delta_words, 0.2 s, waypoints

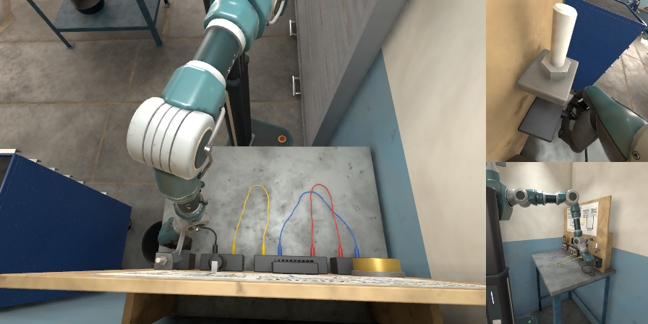R -238 836 50, 13 93 -33, -98 17 9, 3, tips 19 34 106, 19 59 108, 6 45 62, -10 43 56, -22 42 50. Base. Camera 1705, -5 93 37, 100 5 0

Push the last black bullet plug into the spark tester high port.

R right 0 tipnear 1 open 4t500496502i500503500m500499501r500500500l500500500 B500500500
